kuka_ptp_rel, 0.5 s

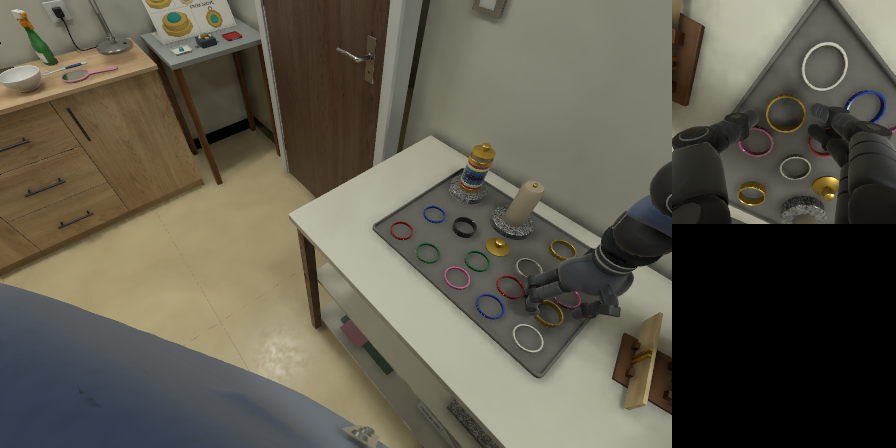R joints 106 29 -124 116 -61 1 59, 658 -119 47, 0 0 -100, -42 91 0, 67, tips 0 -46 176, 15 44 178, -15 44 178. Torso joints 694. Camera 116 45 705, 49 41 -77, 64 -77 -1

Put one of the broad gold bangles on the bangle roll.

PTP_REL {A1 -1.60, A2 -0.28, A3 -0.32, A4 -0.82, A5 0.55, A6 -1.30, A7 -0.51}
GRIP(53.9)
SET_thumb({thumb_x 0.0, thumb_y 9.7, thumb_z -1.0})
SET_index({index_x 0.0, index_y -8.2, index_z -1.0})
SET_middle({middle_x 0.0, middle_y -8.1, middle_z 0.0})
